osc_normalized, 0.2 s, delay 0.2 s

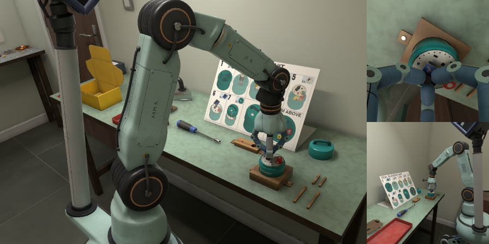R 362 -136 93, -1 -1 -100, 0 -100 1, 10, tips 0 -12 131, 12 7 131, -12 7 132. Base. Camera -364 -526 687, 60 63 -50, 68 -73 -10

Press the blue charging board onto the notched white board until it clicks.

[0.000, -0.001, -0.028, 0.000, 0.000, 0.000, 1.00, 0.000, 0.000, 0.000, 0.000, 0.000, 0.000, 0.000, 0.000, 0.000, 0.000, 0.000, 0.000]
